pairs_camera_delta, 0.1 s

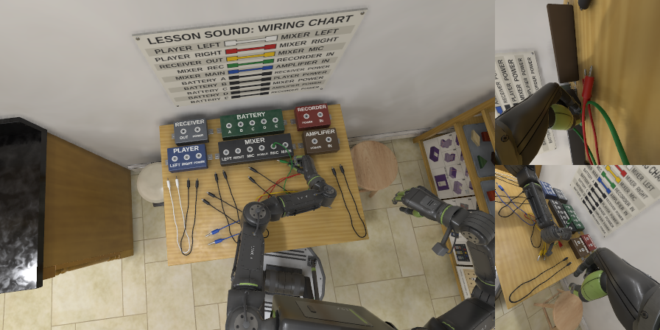R 491 131 878, -1 21 98, -67 -72 14, 6, tips 15 32 124, 15 62 126, 6 43 74, -10 40 66, -22 39 60. L 186 -8 1158, -74 -14 66, -32 93 -16, 0, tips 16 -40 125, 19 -54 126, 7 -44 65, -9 -41 58, -21 -40 52. Base. Camera 1965, 0 -21 -98

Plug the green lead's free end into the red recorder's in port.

R: position x=+0 y=+0 z=+0 thumb thumb_x=+0 thumb_y=+0 thumb_z=+0 index index_x=+0 index_y=+0 index_z=+0 middle middle_x=+0 middle_y=+0 middle_z=+0 little little_x=+0 little_y=+0 little_z=+0 | L: position x=+12 y=+5 z=-1 rotation rx=-0.8 ry=+0.4 rz=+0.2 thumb thumb_x=+0 thumb_y=-17 thumb_z=-6 index index_x=+0 index_y=+18 index_z=-7 middle middle_x=+0 middle_y=+0 middle_z=-2 ring ring_x=-1 ring_y=-1 ring_z=-1 little little_x=+0 little_y=+0 little_z=+0 | base forward=+0 left=+0 turn_left=+0.0
